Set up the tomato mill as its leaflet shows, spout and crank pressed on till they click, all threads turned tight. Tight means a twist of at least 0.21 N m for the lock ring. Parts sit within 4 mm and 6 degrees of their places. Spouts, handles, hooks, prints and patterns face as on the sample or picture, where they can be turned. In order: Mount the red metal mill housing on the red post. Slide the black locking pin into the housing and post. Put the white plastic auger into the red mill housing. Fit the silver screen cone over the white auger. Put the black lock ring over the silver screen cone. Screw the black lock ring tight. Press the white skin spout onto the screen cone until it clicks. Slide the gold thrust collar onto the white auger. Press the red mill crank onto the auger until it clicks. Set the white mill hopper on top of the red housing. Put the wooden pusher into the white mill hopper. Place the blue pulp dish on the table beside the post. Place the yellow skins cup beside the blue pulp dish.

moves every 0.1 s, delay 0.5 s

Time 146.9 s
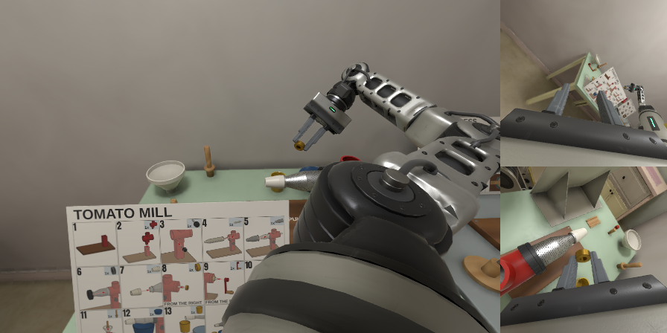C535 R534564370436570468424445535025e585539319 L362563189513532594570430514051e425535123 E437534

R548509492488521503500
R545517491488522505500
R541525490488523506500
R532530489489522506500
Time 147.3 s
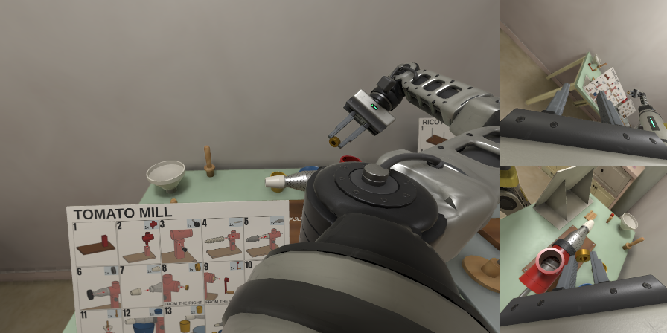C535 R557561369427564476437451561025e590531310 L362563189513532594570430514051e425535123 E437534

R523533489490519505500
R515531490493513504500
R509526492496507502500
R502517495499503500500
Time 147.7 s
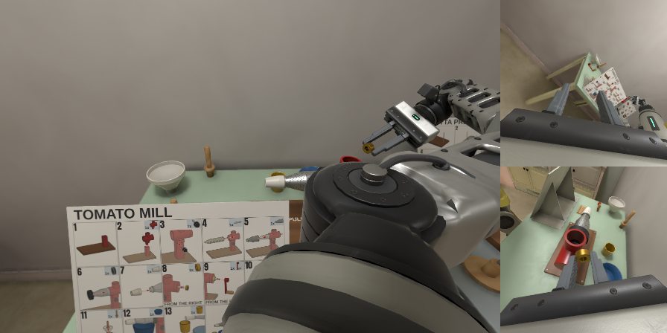C535 R578566366418557491464462585025e592532306 L362563189513532594570430514051e425535123 E437534

R496508497
R495503498500500500500e502497496
R498502499e500496498
Re500498500
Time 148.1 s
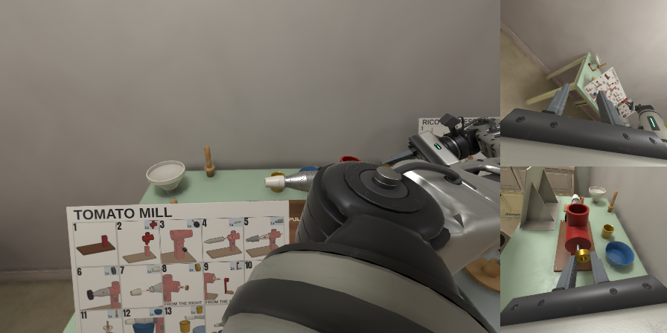C535 R589579361413550507493473596025e594541301 L362563189513532594570430514051e425535123 E437534

hold
hold
R499500500
hold
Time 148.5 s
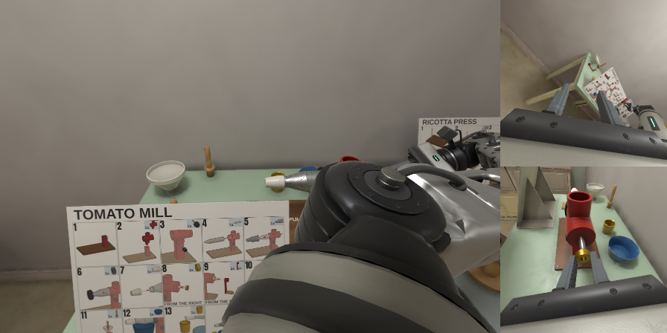C535 R589584360413549509495474597025e594543298 L362563189513532594570430514051e425535123 E437534

hold
R496501501500499501500
R492501502500498503500e499500505
R490500501e501496502
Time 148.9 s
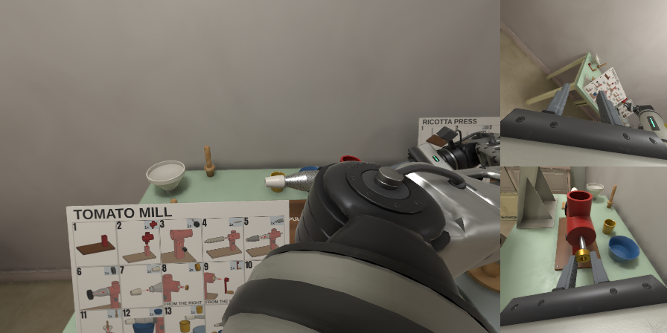C535 R589584360413549509495474597025e594542298 L362562189513532594570430514051e425535123 E437534

R490500500e502493495
R490500499e502492492
R489500499e502491493
R489500500e502493496
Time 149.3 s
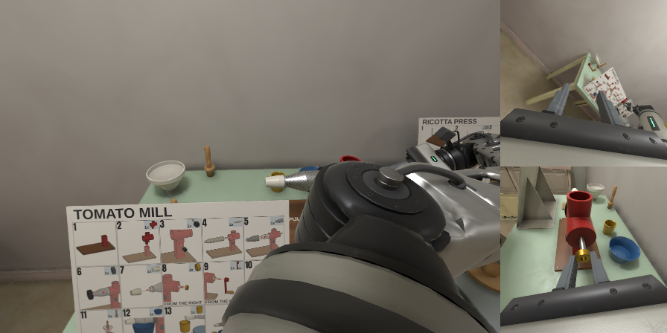C535 R587585360413548508495474597025e594542298 L362562189513532594570430514051e425535123 E437534

R491499500e501493496
R493499500e501493499
R495500500e500494498
hold
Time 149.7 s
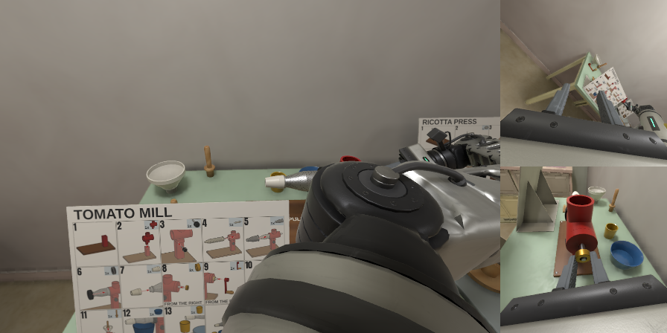C535 R583585360412547507494474596025e595540297 L362563189513532594570430514051e425535123 E437534

hold
hold
R499500500500500500518
hold
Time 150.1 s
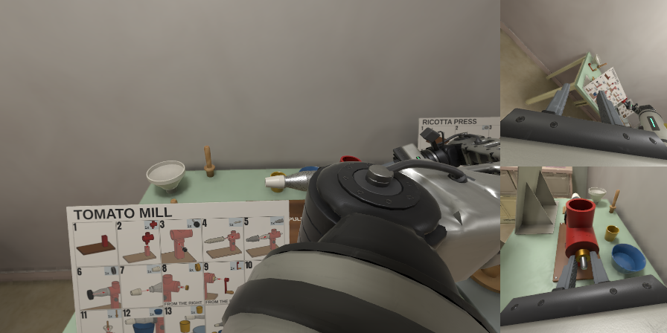C535 R579585360412547507494474597025e595536295 L362563189513532594570430514051e425535123 E437534

R499500500
hold
R502499500
R509495499e500496505
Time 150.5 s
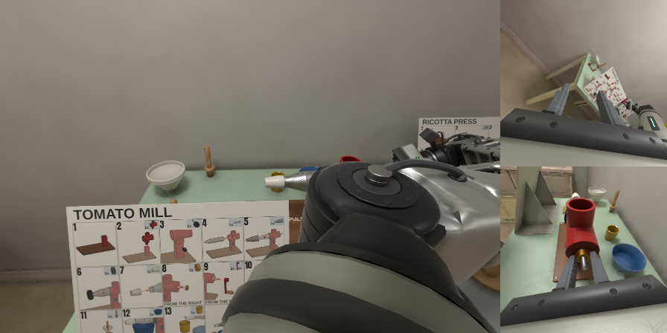C535 R579585360412547507494474597026e595536295 L362563189513532594570430514051e425535123 E437534

R517490498e498491510
R520489499e497493512
R517488501
R507486509
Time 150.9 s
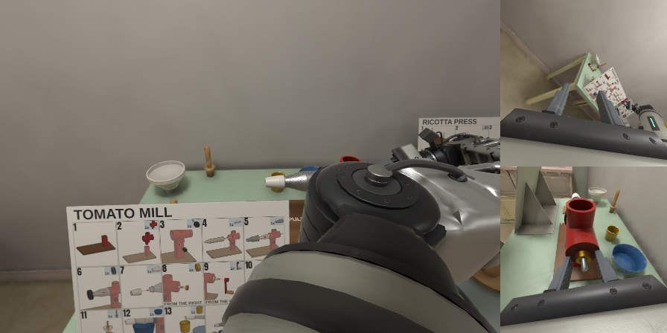C535 R579585360412547507494474597043e595536295 L362563189513532594570430514051e425535123 E437534

R497485515
R495491512
R498497504
hold
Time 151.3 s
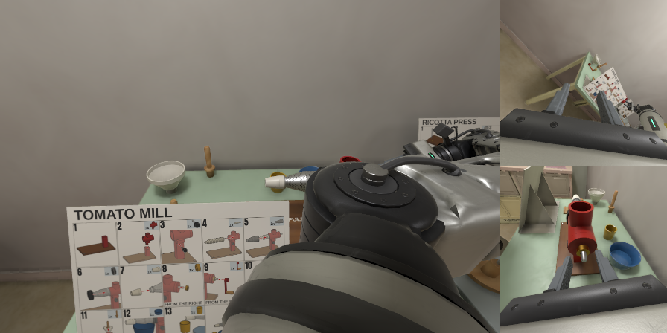C535 R586581359412547508495474597043e595533298 L362563189513532594570430514051e425535123 E437534

hold
hold
Re499495503
Re497488507
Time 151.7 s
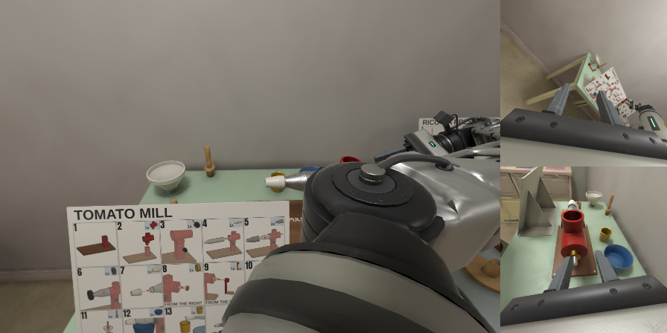C535 R586576364412547507494475597043e593532303 L362563189513532594570430514051e425535123 E437534

Re496486509
Re495486510
Re495488510
hold
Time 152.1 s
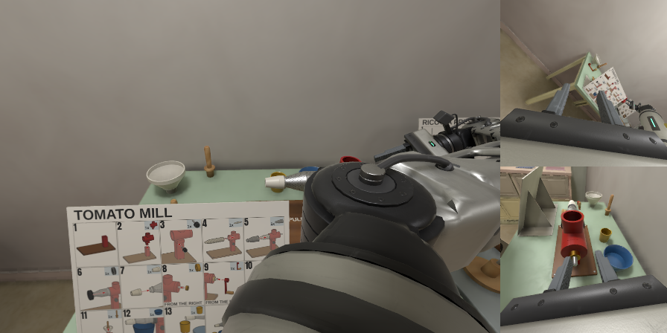C535 R586576364412547508494474596043e593532303 L362563189513532594570430514051e425535123 E437534

hold
hold
R489490516
R476481532
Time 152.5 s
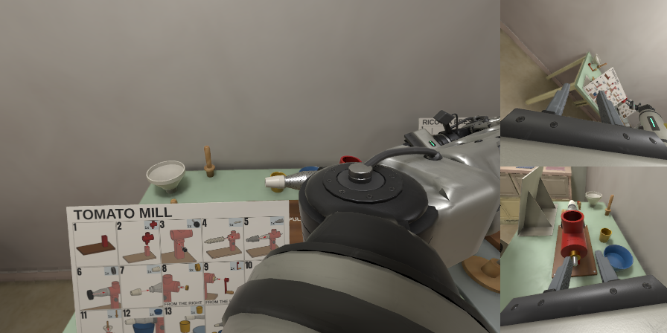C535 R586576364412547507494474597043e591526306 L362562189513532594570430514051e425535123 E437534

R467480536501498499500
R463483534502497497500
R459488531503496495500
R455493526505495493500
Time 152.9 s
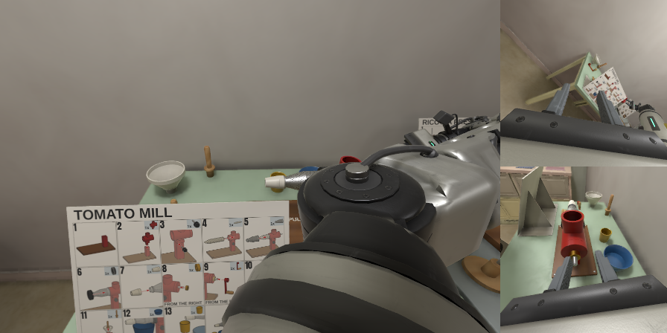C535 R585575365412547508495474597043e591525308 L362563189513532594570430514051e425535123 E437534

R453498521506494492500
R455502516505494492500
R472502509503496495500e497497502
R491500503e507510495
